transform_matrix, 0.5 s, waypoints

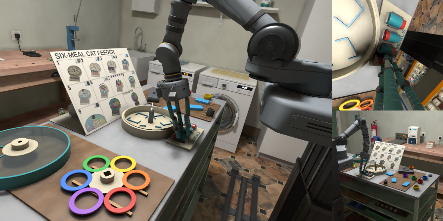R 379 47 52, -34 1 -94, -50 -85 17, 28. Base. Camera 212 685 409, 33 -86 -39, -90 -41 13
matrix: 0.799 -0.498 -0.337 0.379 -0.525 -0.851 0.012 0.047 -0.292 0.167 -0.942 0.052; gripper: 0.028
base: 0.000 0.000 0.000

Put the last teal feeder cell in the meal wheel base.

matrix: 0.800 -0.496 -0.336 0.379 -0.524 -0.852 0.011 0.047 -0.292 0.167 -0.942 0.052; gripper: 0.044
